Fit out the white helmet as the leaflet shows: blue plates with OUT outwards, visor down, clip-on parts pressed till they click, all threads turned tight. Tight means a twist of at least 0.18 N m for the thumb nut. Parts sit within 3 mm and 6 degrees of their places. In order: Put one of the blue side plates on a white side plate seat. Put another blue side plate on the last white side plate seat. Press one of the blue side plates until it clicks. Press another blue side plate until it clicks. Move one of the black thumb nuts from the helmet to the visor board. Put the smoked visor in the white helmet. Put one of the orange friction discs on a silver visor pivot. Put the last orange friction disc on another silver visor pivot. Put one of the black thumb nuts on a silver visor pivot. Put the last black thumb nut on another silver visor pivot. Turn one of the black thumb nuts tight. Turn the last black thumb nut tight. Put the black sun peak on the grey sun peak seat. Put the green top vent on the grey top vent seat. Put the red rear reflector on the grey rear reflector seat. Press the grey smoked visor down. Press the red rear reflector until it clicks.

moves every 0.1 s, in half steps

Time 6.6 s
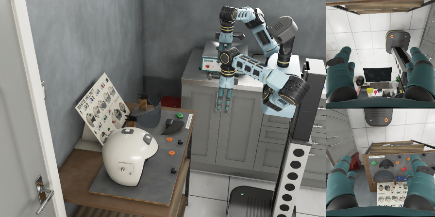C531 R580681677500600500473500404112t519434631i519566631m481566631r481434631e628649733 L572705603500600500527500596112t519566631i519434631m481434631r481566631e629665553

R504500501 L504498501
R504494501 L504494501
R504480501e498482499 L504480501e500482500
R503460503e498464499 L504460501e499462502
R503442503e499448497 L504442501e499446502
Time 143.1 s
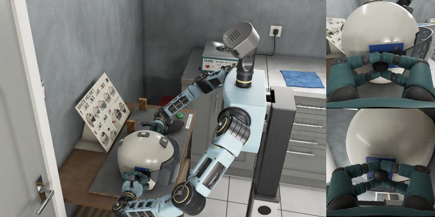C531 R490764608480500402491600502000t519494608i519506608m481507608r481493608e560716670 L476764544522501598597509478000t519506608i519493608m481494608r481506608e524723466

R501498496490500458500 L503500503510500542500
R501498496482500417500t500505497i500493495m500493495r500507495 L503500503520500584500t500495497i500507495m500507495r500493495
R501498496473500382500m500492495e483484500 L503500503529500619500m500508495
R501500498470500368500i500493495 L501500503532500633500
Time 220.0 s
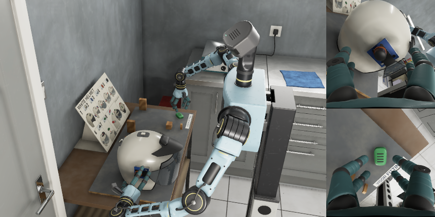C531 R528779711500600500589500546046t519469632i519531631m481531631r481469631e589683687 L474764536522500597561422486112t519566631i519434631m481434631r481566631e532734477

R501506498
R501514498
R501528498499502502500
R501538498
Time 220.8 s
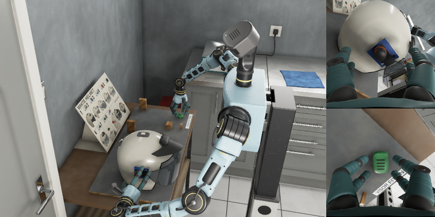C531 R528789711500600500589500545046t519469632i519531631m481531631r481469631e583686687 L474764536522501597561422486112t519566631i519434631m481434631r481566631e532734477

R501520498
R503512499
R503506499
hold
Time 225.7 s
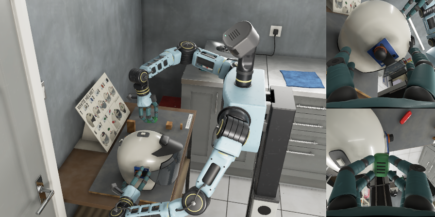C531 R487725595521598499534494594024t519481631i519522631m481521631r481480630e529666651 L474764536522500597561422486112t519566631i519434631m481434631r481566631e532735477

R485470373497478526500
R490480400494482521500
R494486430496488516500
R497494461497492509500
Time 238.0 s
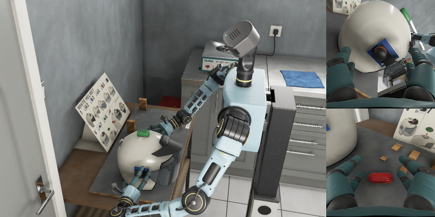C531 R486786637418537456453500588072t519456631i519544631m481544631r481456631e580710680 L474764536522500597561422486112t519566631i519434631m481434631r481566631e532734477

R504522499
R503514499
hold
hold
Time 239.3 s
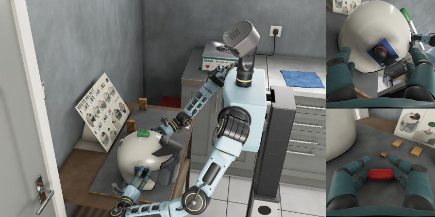C531 R486789637418537456453500588032t519475630i519523630m481534631r481465631e579711678 L474764536522500597561422486112t519566631i519434631m481434631r481566631e532734477

Rt500513496i500479492m500466489r500534489
Rt500489504i500517505m500494500r500506500
Rt500485505r500507500
Rm500492500r500508500
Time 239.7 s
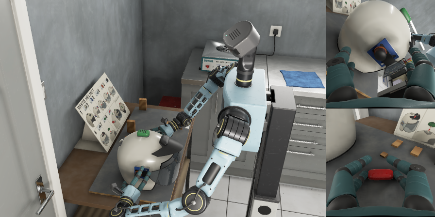C531 R486789637418537456453500588027t519475630i519519629m481535631r481465632e579711679 L474764536522500597561422486112t519566631i519434631m481434631r481566631e532734477

Rm500490500r500510499
Rm500489499r500511498
Rm500488499r500512498
Rm500487498r500513498
Rm500486498r500514498
Rm500485498r500515498 Lt500494500i500506500m500506500r500494500
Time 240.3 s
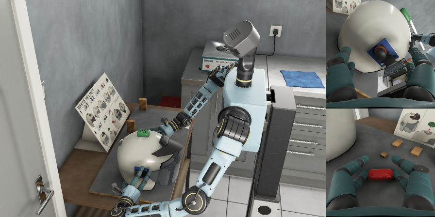C531 R486789637418537456453500588041t519472631i519529631m481535632r481465632e579711679 L474764536522500597561422486112t519566631i519434631m481434631r481566631e532734477

R501494498m500484497r500517497 L510500495497500501500t500487500i500512500m500512500r500488500
R499486497501500498500m500483497r500518497 L521502490493498502500t500488500i500512500m500512500r500488500
R489474496499502496500m500482497r500519497 L536504483487498506500t500488500i500511500m500511500r500489500
R475458493497504490500m500481496 L553508477480498508500t500488500i500511500m500511500r500489500
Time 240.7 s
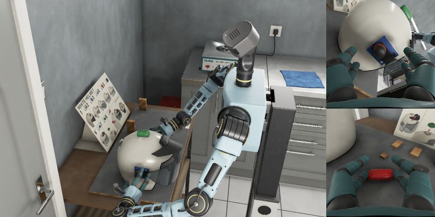C531 R485787636418538456453501588041t519472631i519529631m481534632r481466632e580710679 L476765535522504598562422489089t519552631i519446631m481446631r481554631e535735474

R454446487496506482500m500480496r500520496 L570510470472498511500t500488500i500511500m500511500r500489500
R430434481493510472500m500479496r500521496 L584512469465498513500t500488500i500511500m500511500r500489500
R408426473492514463500m500478495r500522495 L591514472458496515500t500488500i500511500m500511500r500489500
R397422467492518457500m500477495r500523495 L594516477454496515500t500488500i500511500m500511500r500489500
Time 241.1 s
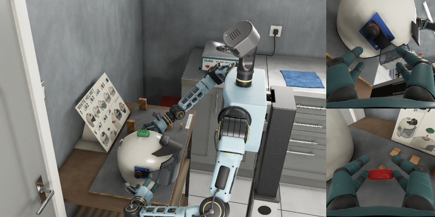C531 R476779634422547459458509590041t519472631i519529631m481534632r481466632e576708680 L487767530519522596567426504061t519536631i519459632m481459631r481541631e548732462

R395418462492520452500m500476494r500524495 L597516486451494516500t500488500i500511500m500512500r500488500
R398414458493522449500r500525494 L597518497450492516500t500488500i500511500m500512500r500488500
R405408452494524447500m500475493 L595518507452488514500t500488500i500512500m500512500r500488500
R412402444497526445500m500474493r500526493 L592520517457484514500t500489500i500513500m500513500r500487500
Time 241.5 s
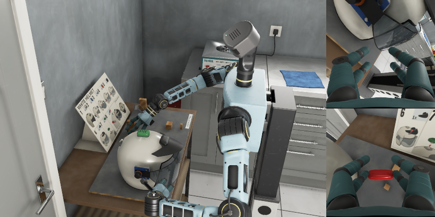C531 R459766628433565465472522593041t519472631i519529631m481534632r481466632e565710675 L502771529511550586572436527033t519521631i519472632m481473632r481528632e562722449

R423396431498530446500m500473493r500527493 L588520526464480517500t500494500i500513500m500513500r500487500e562446463
R436394419503532446500r500528493 L585520535473476520500t500497499i500504499m500504499r500496499
R450394403508532448500m500472492r500529492 L581518540484476526500t500493498i500510497m500509497r500491497
R466398390514532450500m500471492 L577516545493476531500t500498500i500504499m500504499r500496499
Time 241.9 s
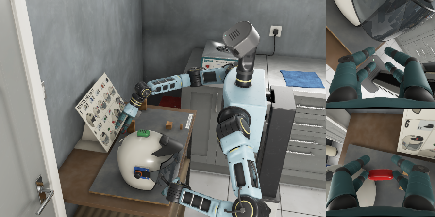C531 R448750616450583474495527596041t519472631i519529631m481534632r481466632e544706664 L515775534496565576573450547015t519514630i519482631m481483631r481517631e572714445

R486408376521532454500m500470491r500530491 L573514550501476537500t500495498i500511497m500511497r500489497
R501420368528528459500r500531491 L572510554508476543500t500503501i500501501m500500501r500500501
R515436371529524466500m500469490r500532490 L565504556513478547500i500499501
R524452383529518472500m500468490 L560498558516478550500
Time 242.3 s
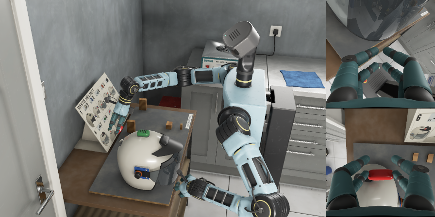C531 R446738596469595492516514598041t519471631i519529631m481534632r481466632e527695644 L525777542472559576575465555009t519513631i519488630m481488630r481512630e589714450

R525470407524512481500m500467489r500533489 L551490559516478550500
R520482433517506487500r500534489 L544484561516478550500
R514492462511504493500m500466489r500535489 L536474560517478551500
Rm500465488r500535488 L531470560517476551500
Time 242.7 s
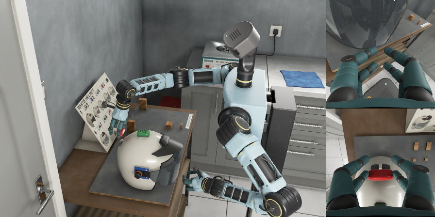C531 R450734583477597504522501598041t519471631i519529631m481534632r481466632e522690629 L532775551449542575576481562011t519514631i519486631m481486631r481514631e598714456

Rr500536488 L526464556521478552500
Rm500464487r500537487 L519462552523478553500e475548523
Rm500463487 L511462546523482549500e466552524
Rm500462486r500538486 L499468538521486542500e470552530
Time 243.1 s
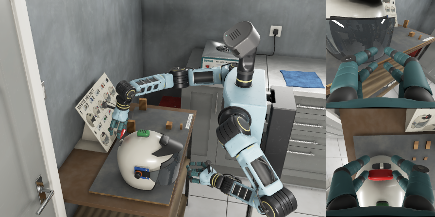C531 R450734583478597505523500597041t519471631i519529631m481533631r481466632e521689628 L534769560431516571571495570011t519514631i519486631m481486631r481514631e596721460

Rr500539486 L486476531516490531500e477544528
Rm500461485r500539485 L480482525511494521500
Rr500540485 L479490516
Rm500460485 L481494510
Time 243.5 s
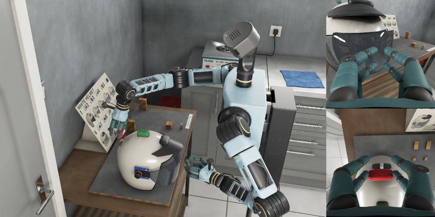C531 R450734583478597505523500597041t519471631i519529631m481533631r481467631e521689628 L532765564427501568568500573012t519514631i519486631m481486631r481514631e593727464

Rr500541484 L488498504501500503500
Rm500459484
Rr500542484
Rm500458484
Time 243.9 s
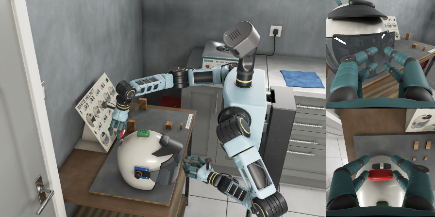C531 R450734583478597505523500597041t519471631i519529631m481533632r481467632e521689628 L530765564427500568568500573012t519514631i519486631m481486631r481514631e592728464

hold
Rr500542483
hold
hold
R504498501
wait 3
R501504503
R496512505501500498500
R491522507499500497500
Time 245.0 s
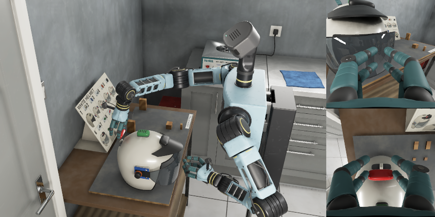C531 R450734583478597505523500597041t519471631i519529631m481533632r481467632e521690628 L530765564427500568568500573012t519514631i519486631m481486631r481514631e592728464

R486530508499502496500
R481536510
R481536510499502497500
R485530507
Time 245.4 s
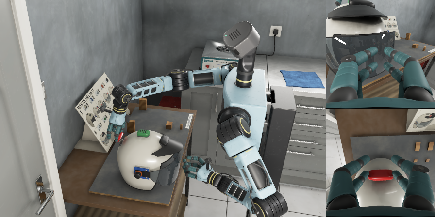C531 R447740584480598505524500597041t519471631i519529631m481533632r481467632e521690625 L530765564427500568568500573012t519514631i519486631m481486631r481514631e592728464

R489520507
R496510505500500500500
hold
hold
hold
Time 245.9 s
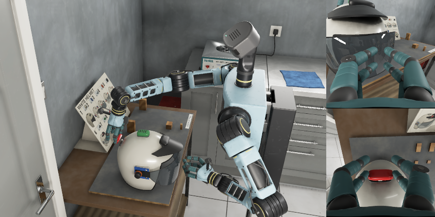C531 R445742585481598505524500597041t519471631i519529631m481533632r481467632e521691623 L530765564427500568568500573012t519514631i519486631m481486631r481514631e592728464

hold
R503500499
R503500499499500502500
R505502498
R507502498501500503500
R509504499501500503500
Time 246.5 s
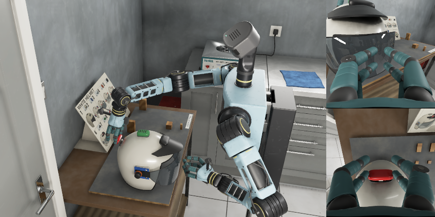C531 R446743585480598505524500597041t519471631i519529631m481533632r481467632e521691624 L530765564427500568568500573012t519514631i519486631m481486631r481514631e592728464

R509506499
R511506500
R511506500
R509504499
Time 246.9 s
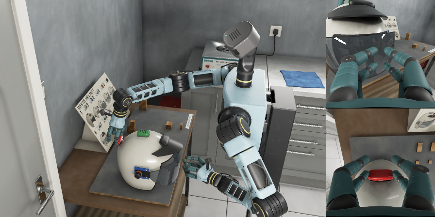C531 R447744584479598505523500597041t519471631i519529631m481533632r481467632e521692625 L530765564427500568568500573012t519514631i519486631m481486631r481514631e592728464

hold
R506500500
hold
hold
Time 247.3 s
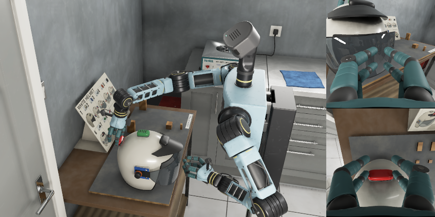C531 R447744584479598505524500597041t519471631i519529631m481533632r481467632e522693625 L530765564427500568568500573012t519514631i519486631m481486631r481514631e592728464

hold
Rt500492500i500507500m500463487r500537487
Rt500484500i500515500m500471491r500529491
Rm500473492r500527492
Rm500474493r500525493
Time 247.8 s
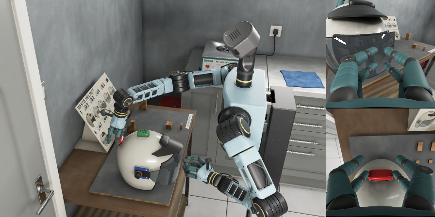C531 R447744584479598505524500597065t519458631i519540631m481534631r481466631e522693625 L530765564427500568568500573012t519514631i519486631m481486631r481514631e592728464

Rm500476494r500524494
Rm500478494r500522494
Rm500480495r500520495
Rm500481496r500518496
Rm500483496r500517496
Rm500485497r500515497
Rm500487497r500513497
Rm500489498r500511498
Rm500490498r500509498
Rm500492499r500508499
Rm500494499r500506499
Rm500496499r500504499
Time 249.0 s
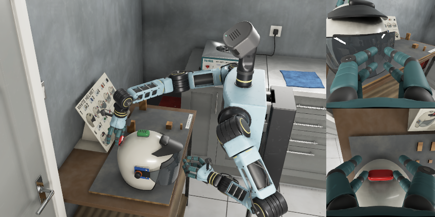C531 R447744584479598505524500597072t519456631i519544631m481535631r481465631e522693625 L530765564427500568568500573012t519514631i519486631m481486631r481514631e592728464

Rm500497500r500503500
Rm500499500r500501500
Rm500501500r500499500
Rm500502500r500498500
